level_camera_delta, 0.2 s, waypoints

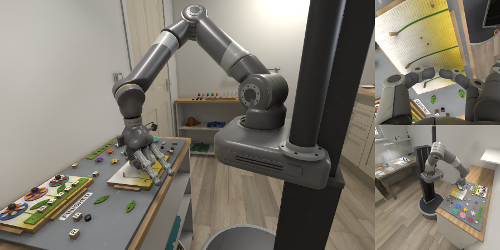R -190 352 551, 0 100 0, 79 0 -61, 7, tips 0 -17 156, 30 127 155, 0 14 157, -30 126 155. Base. Camera 401, -2 32 95, 100 5 0

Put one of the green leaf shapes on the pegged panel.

R499491496500499500518t500490502i500498502m500511503r500498501 B500500500
